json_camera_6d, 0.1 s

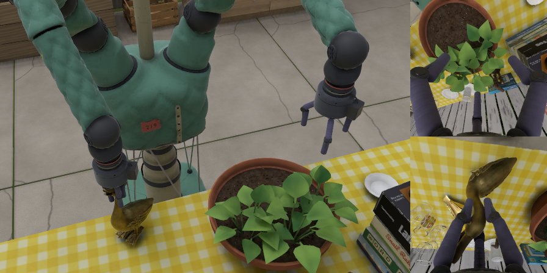R -227 162 1099, 0 71 70, 57 -58 59, 23. L 288 -1 1018, 0 71 70, 95 -21 22, 102. Camera 1092, 0 -71 -70
{"right": {"position": [-0.227, 0.162, 1.099], "rotation": [-0.825, -0.400, 0.400, 0.566, -0.581, 0.586], "gripper": 0.023}, "left": {"position": [0.288, -0.001, 1.018], "rotation": [-0.305, -0.672, 0.675, 0.952, -0.214, 0.217], "gripper": 0.102}}

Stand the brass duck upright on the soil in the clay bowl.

{"right": {"position": [-0.227, 0.125, 1.062], "rotation": [-0.824, -0.397, 0.404, 0.567, -0.580, 0.585], "gripper": 0.000}, "left": {"position": [0.288, -0.002, 1.019], "rotation": [-0.305, -0.670, 0.677, 0.952, -0.214, 0.217], "gripper": 0.102}}
